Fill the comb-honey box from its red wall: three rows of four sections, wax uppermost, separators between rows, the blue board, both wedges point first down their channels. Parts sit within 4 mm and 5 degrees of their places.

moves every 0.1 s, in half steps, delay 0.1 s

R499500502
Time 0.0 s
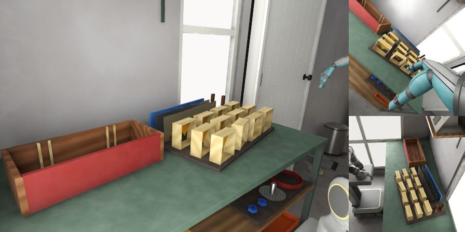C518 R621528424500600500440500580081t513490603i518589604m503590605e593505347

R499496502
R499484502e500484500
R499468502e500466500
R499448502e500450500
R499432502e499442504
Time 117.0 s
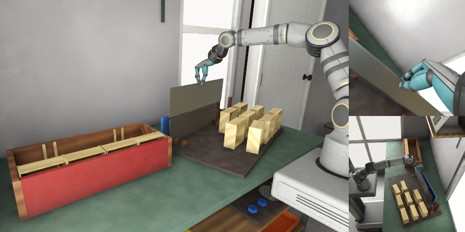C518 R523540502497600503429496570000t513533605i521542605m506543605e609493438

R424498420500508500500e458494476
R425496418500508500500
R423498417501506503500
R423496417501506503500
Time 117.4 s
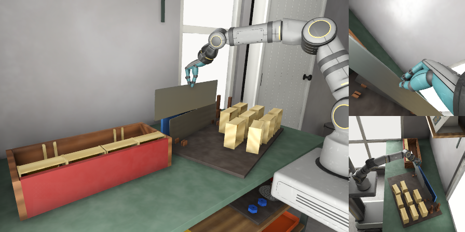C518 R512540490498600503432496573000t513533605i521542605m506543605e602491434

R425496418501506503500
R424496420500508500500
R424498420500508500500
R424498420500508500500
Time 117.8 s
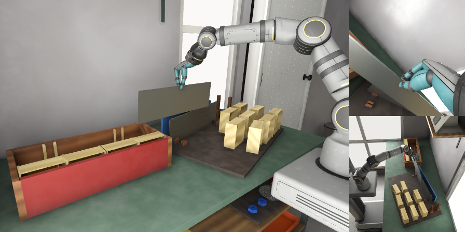C518 R500539477497600503434495575000t513533605i521542605m506544605e595492431

R425498418502506501500
R429496423502506501500
R434498426502506501500
R449502444
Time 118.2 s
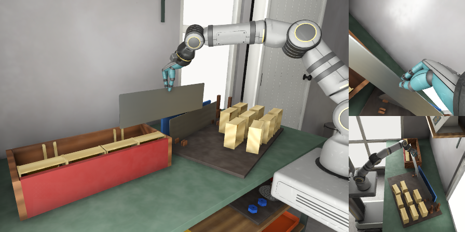C518 R489540465497600504437495578000t513533605i521542605m506543605e585495427

R464504461
R481504478
hold
hold
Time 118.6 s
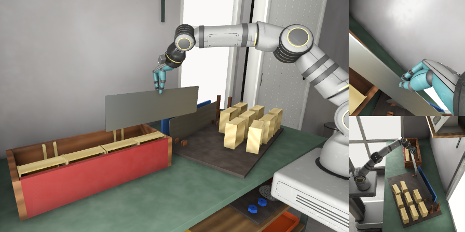C518 R482540458497600504439495579000t513533605i521542605m506544605e579498424

hold
R502498501
hold
hold
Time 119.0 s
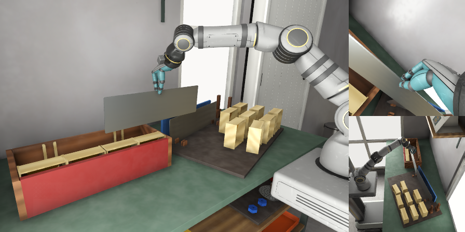C518 R481540457497600505439494579000t513533605i521542605m506544605e579498424

hold
R503498502
R505498503500502500500
hold
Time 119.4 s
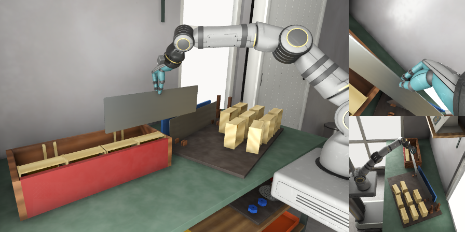C518 R481541457497600505439495579000t513533605i521542605m506544605e579498424

hold
hold
hold
Rt504519492i498495498m499492496 B500503500
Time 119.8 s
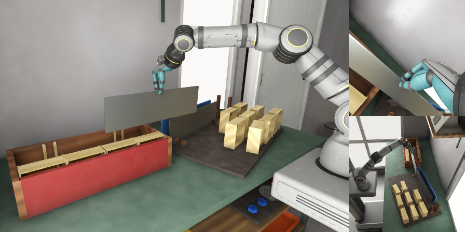C518 R481541458497600505439495579000t513533605i521542605m506544605e579498424

B499512500
B498526500
B497540501
B497552501
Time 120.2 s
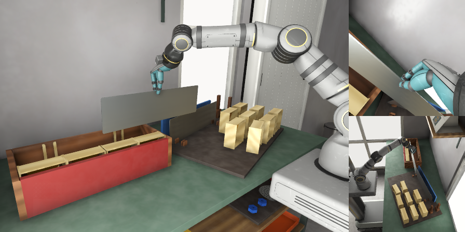C518 R479541455497600504439495579000t513533605i520542606m506544605e575498421

B497560501
B496565500
B496567501
B496565501
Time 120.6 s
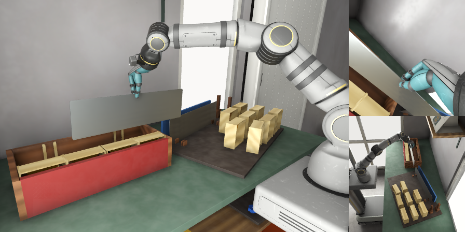C518 R460541439497600505439495579000t513533605i520542606m506544605e558498405

B496560501
B496551500
B497541500
B498528500
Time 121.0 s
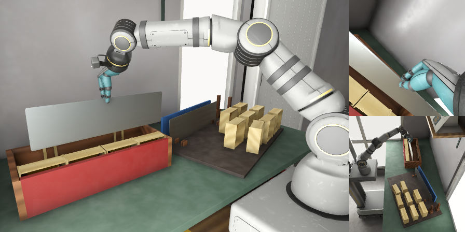C518 R442541422497600505439495579000t514533605i520542606m506544605e539498389

B499514500
hold
hold
hold
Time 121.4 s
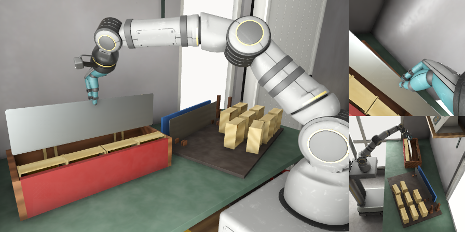C518 R436541417497600505439495579000t514533605i520542606m506544605e534498384

hold
hold
hold
R503498502500502500500
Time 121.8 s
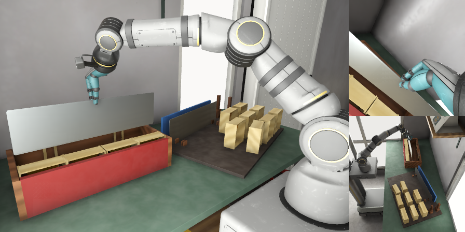C518 R436541417497600505439494579000t514533605i520542606m506544605e534498384

R502500501498504499500
R503502502497506498500
R503504502495508497500
R503502502497508498500
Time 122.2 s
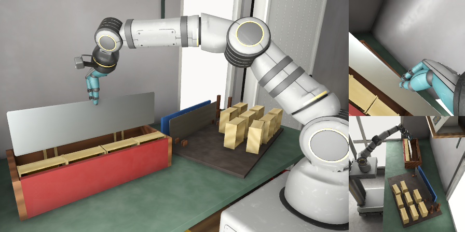C518 R436541417497600504440495580000t514534605i520542606m506544605e533498384

R503502502497508498500
R503502499
R503504499
R502504501
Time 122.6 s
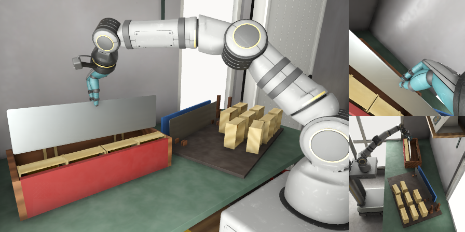C518 R437542417499600502443498582000t514534605i520542606m506544605e532499383

R502504501
hold
Rt502519492i498495498
hold
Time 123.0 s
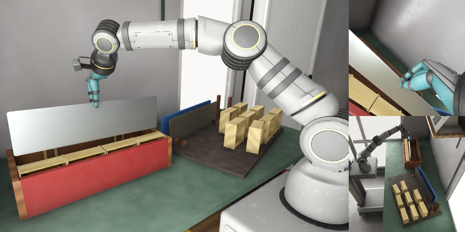C518 R437543417499600502444498583000t514534605i520543606m506544605e532500383

R503498502
hold
hold
R501502498507498497500
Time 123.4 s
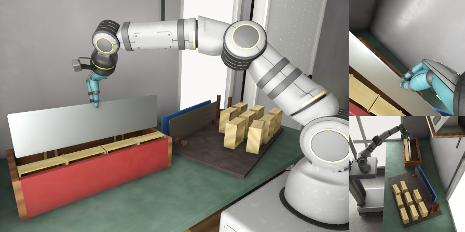C518 R437543417499600502444498583000t513534605i520543606m506544605e532500383

R499506497512498493500
R499516497512498493500
R501524498
R503530499504498498500
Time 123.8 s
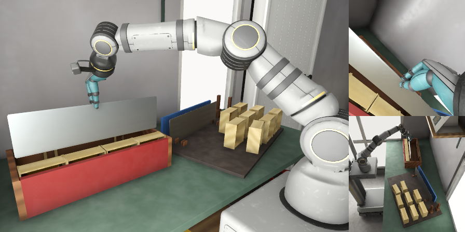C518 R436544417501600506443496582000t513534605i520543606m506544605e531500383

R503530499
R502526501
R502520501
R497512498m499491495
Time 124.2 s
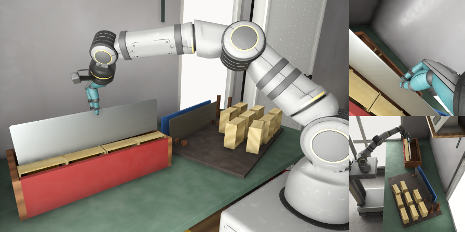C518 R436549417502600508442495582000t513534605i520543606m506544605e531500383

R493506496
R494506494
R497508498
R500516500
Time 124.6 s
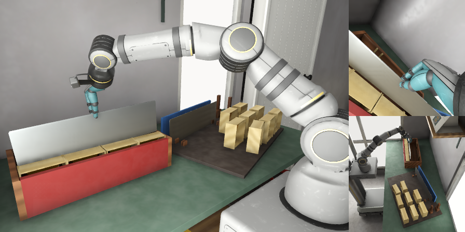C518 R436551416502600508442495582000t513534605i520543606m507543605e530501382

R503526502
R505536503498500503500
R508544506497500505500
R510544507496500507500
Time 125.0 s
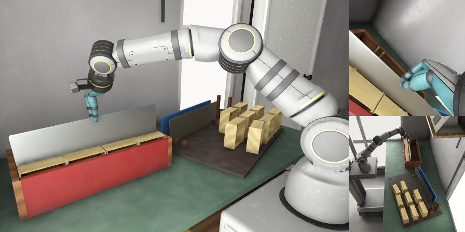C518 R435555416502600508442495582000t513534605i520543606m507543605e530501383

R510542507496500507500t503519492m497490495
R507530504
hold
hold
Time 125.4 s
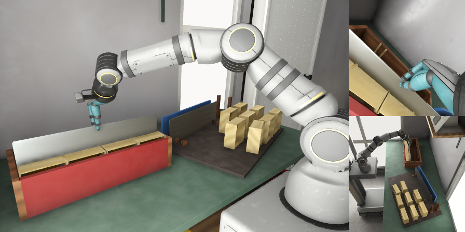C518 R436561417499600506442495582000t513534605i520543606m505543605e531501384

Ri499496498m500492495
hold
hold
R503510499
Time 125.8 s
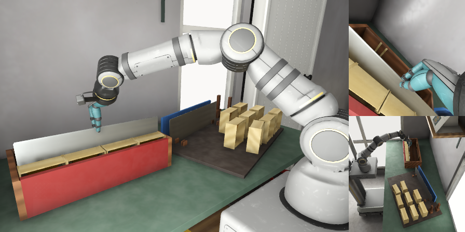C518 R437563417499600506443495582000t513534605i520543606m505543605e531501384

R503524499498498499500
R503538499498496499500
R503544502500494500500
R505546503499494502500
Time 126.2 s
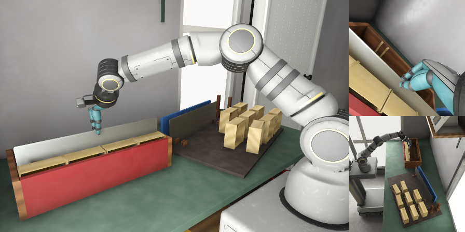C518 R436566417499600505442495581000t513534605i520543606m506543605e530502385

R506544502500494500500
R505532503e499510512
hold
hold
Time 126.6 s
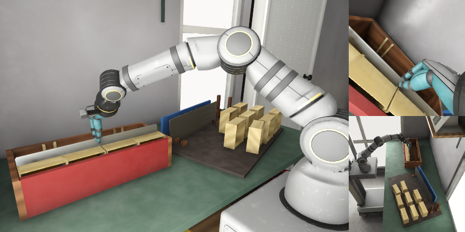C518 R437572417499600505439495579000t514534605i520543606m506543605e530503385

hold
hold
hold
R503498499t501514494i499497499m499493496
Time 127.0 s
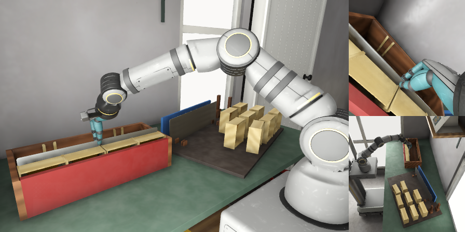C518 R437573417499600505439495579000t513534605i520543606m506543605e530504386

Rt500505499i500499500m500498499
Rt500499500i500501500m500501500
Rt500499500i500501500m500501500
Rt500498500i500502501m500501500
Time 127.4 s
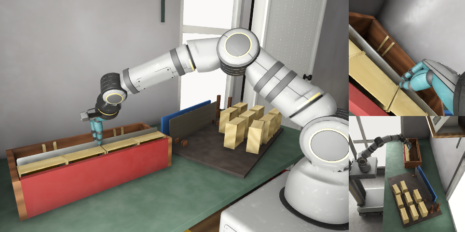C518 R437573417499600505439495579000t513533605i520544606m506544605e530503386

Rt500497500m500502500
Rt500493500i500507500m500506499
Rt500492499i499509499m500507499
Rt500496499i500507499m500505500
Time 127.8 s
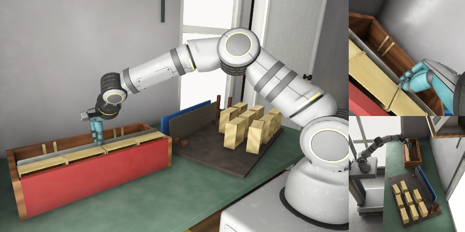C518 R437573417499600505439495579004t513530605i520546607m506547605e530503386

Ri500503500
hold
R504500498496500499500
R506500494491500496500i500499499
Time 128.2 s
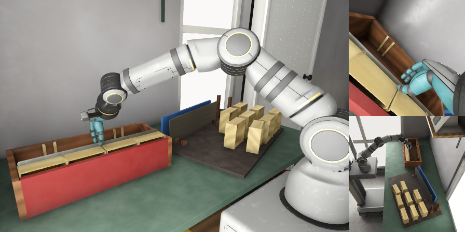C518 R437573417499600505439495579014t513526604i520553606m506552605e530503386

R510500492486500495500
R511498491486500495500
R509498494489500495500
hold
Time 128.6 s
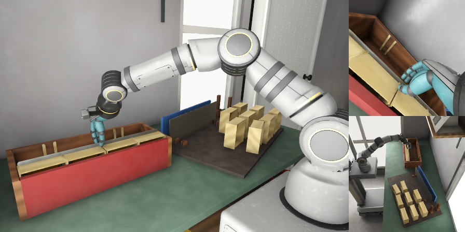C518 R438573415501600499439501579014t513526604i520552605m506552605e531504387

hold
hold
hold
Rt499497500i500505500m499504500
Rt499493500i500508500m499508500
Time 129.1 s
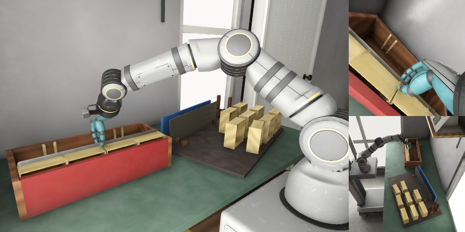C518 R439573415502600497439504579014t513526604i520552605m506552605e531504388

hold
hold
hold
Ri500501500
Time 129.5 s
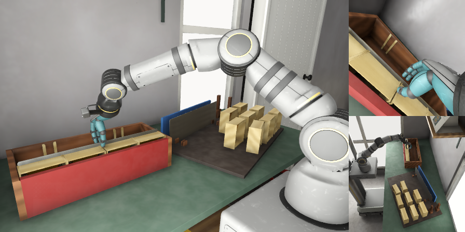C518 R439573415502600497439504579028t512519604i520559605m505560605e531504388

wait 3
R502494501t501493500i500506500m500506500
R502488501t501488500i500512500m500512500
R505474503t500488500i500511500m500511500
R514466507
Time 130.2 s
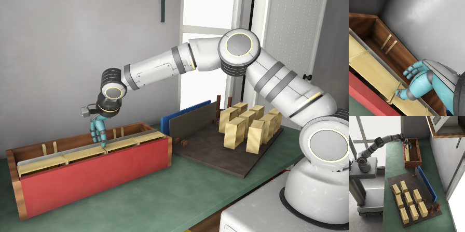C518 R439572415502600497439504579044t513511604i520568605m505568605e531504388

R534468518502498501500
R556478531502496501500
R582488546502494501500
R605494559499494502500
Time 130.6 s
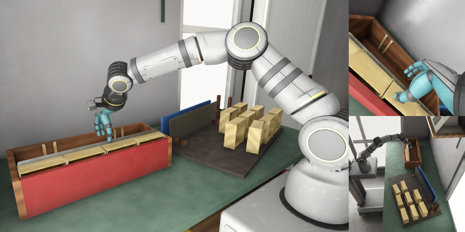C518 R443568417502600498438503579054t512506604i520572605m505572605e535500388

R622498566500492500500
R632500570500492500500
R633500571500492500500e595456499
R635500572502492501500e593462498
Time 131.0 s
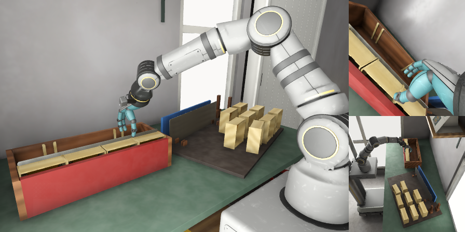C518 R461568427501600498435502576054t512506604i520572605m505572605e547492389

R634500574502492501500
R634500574502492501500
R634500574500492500500
R635500575500492500500
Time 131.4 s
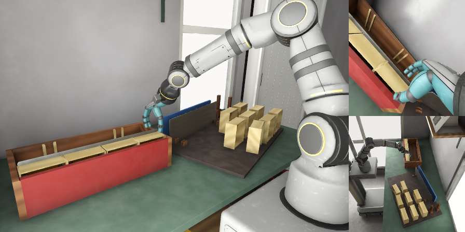C518 R483568439501600499431501573054t512506604i520572605m505572605e564486388

R635500575500492500500
R635498575502492501500
R635498575502492501500e603516519
R635498575502490501500
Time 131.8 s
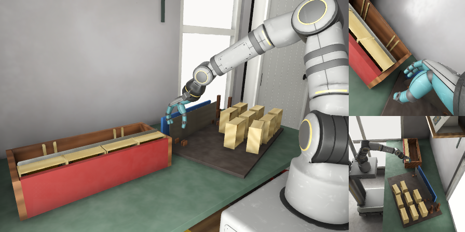C518 R500568449500600499429501570054t512506604i520572605m505572605e574485389

R635500575
R635498575502492501500
R636498573502492501500
R635500572502490501500
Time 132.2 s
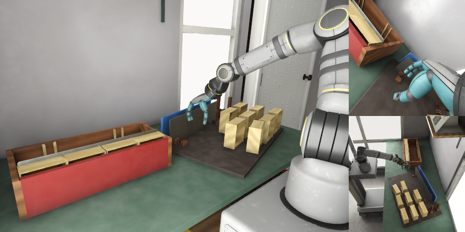C518 R520568460500600500426500567054t512506604i520572605m505572605e590489392

R636500573502490501500
R634500574
R634500574502492501500e576572513
R630500571500492500500e564572512
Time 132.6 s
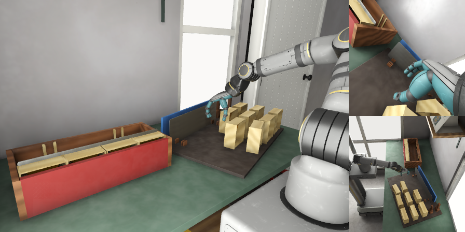C518 R541568471499600501423499563054t512506604i520572605m505572605e604498394

R619502564500492500500
R601502554500494500500
R574506540
R550510526
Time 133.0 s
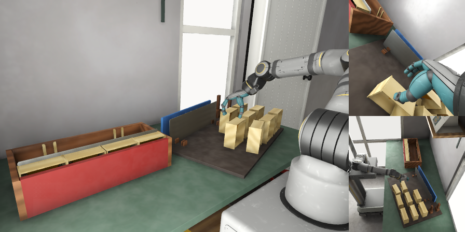C518 R558568481498600501420498560054t512506604i520572605m505572605e613508396

R526508515500498500500
R512506508
hold
hold
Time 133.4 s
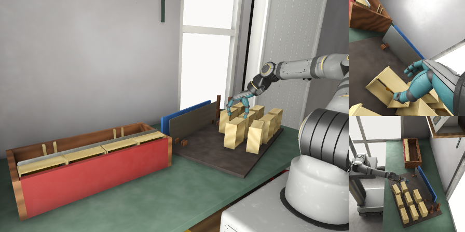C518 R563569483498600501420498559054t512506604i520572605m505572605e615512398

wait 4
R496500499
hold
hold
hold
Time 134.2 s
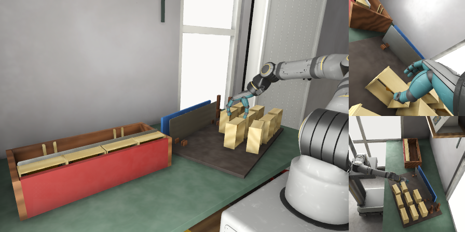C518 R563569483498600501420498559054t512506604i520572605m505572605e615512398

hold
R499514502
R499528502501500498500
R499538502
R500536500
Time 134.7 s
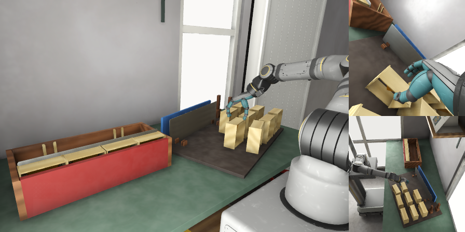C518 R562572483499600501420498559054t512506604i520572605m505572605e615512398

R500526500
hold
hold
hold
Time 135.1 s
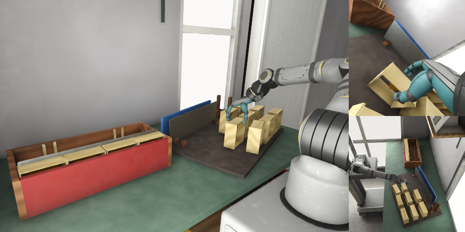C518 R563575483499600501419499559054t512506604i520572605m505572605e615514399

hold
Rt500505500i500497500m500497500
Rt500507500i500494500m500495500
hold
Rt500505500i500495500m500495500
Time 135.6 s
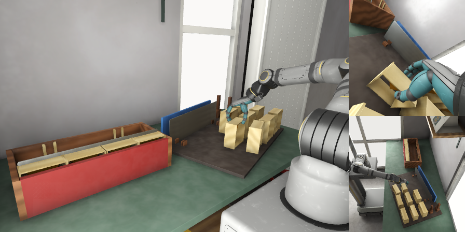C518 R563576483499600501419499559046t512511604i520568605m505569605e615514399

Rt500504500i500496500m500495500
Ri500499500m500499500
Rt501506500i500498500m500499500
hold
R500496500t501507499i500496499m500497499
R498474499i500495500m500496499
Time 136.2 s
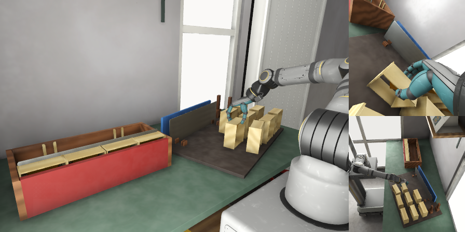C518 R563576483499600501420499559039t513514604i520566605m505566605e615514399

R498444499t500506499
R494406498
R488380497e484460484
R472368488500502500500e478452483
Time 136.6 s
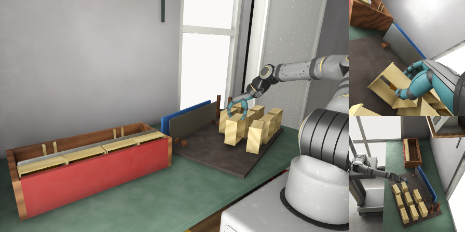C518 R562570483499600501420499559038t513514604i520565606m505565605e614511398

R451372479500504500500
R423392467500506500500
R398418458500506500500
R376448448498508499500
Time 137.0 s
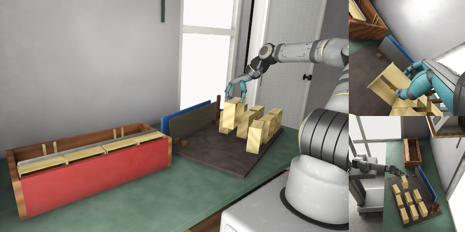C518 R555549480499600501421498561038t513514604i520565606m505565605e609501394

R365470442499508502500
R360486439499510502500
R357494437499510502500e434454487
R356498439500510500500
